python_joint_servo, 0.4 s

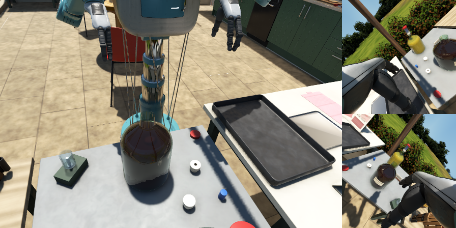R joints -3 28 1 143 21 -97 22, 345 -272 371, 0 0 -100, 100 0 0, 96, tips 15 -12 123, 21 106 124, 4 106 125. L joints 64 30 -66 117 35 -98 70, 459 99 432, 0 0 -100, -100 0 0, 96, tips 15 12 123, 21 -106 124, 4 -106 125. Torso joints 468. Base. Camera 1021 -308 671, -69 31 -66, 33 94 9
right.servo_j([-0.051, 0.487, 0.011, 2.490, 0.367, -1.691, 0.378])
right.gripper.move(0.096)
right.move_thumb(0.015, -0.012, 0.123)
right.move_index(0.021, 0.106, 0.124)
right.move_middle(0.004, 0.106, 0.125)
left.servo_j([1.112, 0.531, -1.157, 2.044, 0.610, -1.703, 1.228])
left.gripper.move(0.096)
left.move_thumb(0.015, 0.012, 0.123)
left.move_index(0.021, -0.106, 0.124)
left.move_middle(0.004, -0.106, 0.125)
torso.move(0.468)
base.move(0.000, 0.000, 0.000)

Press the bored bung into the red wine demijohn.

right.servo_j([-0.053, 0.488, 0.013, 2.492, 0.368, -1.691, 0.377])
left.servo_j([1.113, 0.530, -1.158, 2.045, 0.610, -1.705, 1.229])
base.move(0.085, -0.014, -0.143)
